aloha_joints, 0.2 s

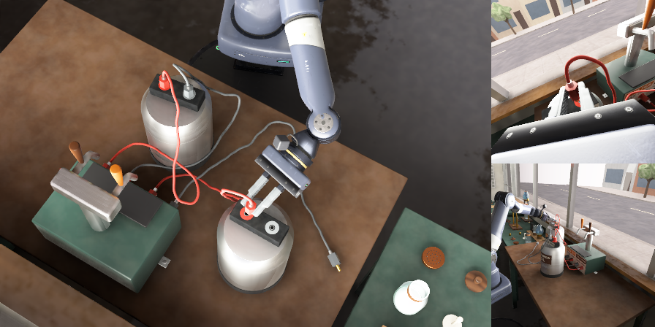R joints -21 43 63 -76 54 -85, 736 68 307, 76 -55 -35, -59 -81 1, 22. Torso joints 425. Camera 1224 89 1590, -41 -3 -91, -15 99 3
[-0.359, 0.750, 1.099, -1.324, 0.937, -1.490, 0.20, 0.425]

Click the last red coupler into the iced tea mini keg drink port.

[-0.348, 0.748, 1.123, -1.341, 0.924, -1.466, 0.00, 0.425]
